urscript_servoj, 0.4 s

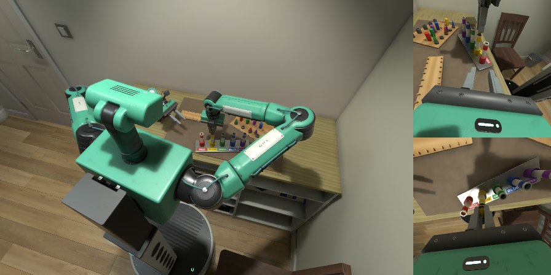R joints 107 32 -107 120 -80 76 -106, 462 -88 153, -1 1 -100, 18 -98 -1, 11. L joints 69 60 -84 117 -47 44 -70, 466 103 135, -13 -89 -44, -99 15 0, 30. Torso joints 650. Base. Camera -183 -379 1044, 53 27 -80, 44 -90 -1
servoj([1.8668, 0.5608, -1.8645, 2.0895, -1.4038, 1.3283, -1.8532]) # right
rq_move(230) # right
servoj([1.1999, 1.0445, -1.4628, 2.0384, -0.8138, 0.7695, -1.2288]) # left
rq_move(186) # left
set_torso([0.650])
set_base([0.000, 0.000, 0.0000])

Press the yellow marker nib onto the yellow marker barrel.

servoj([1.8354, 0.5566, -1.8840, 2.0877, -1.4443, 1.3071, -1.8459]) # right
rq_move(255) # right
servoj([1.1998, 1.0425, -1.4626, 2.0348, -0.8125, 0.7711, -1.2296]) # left
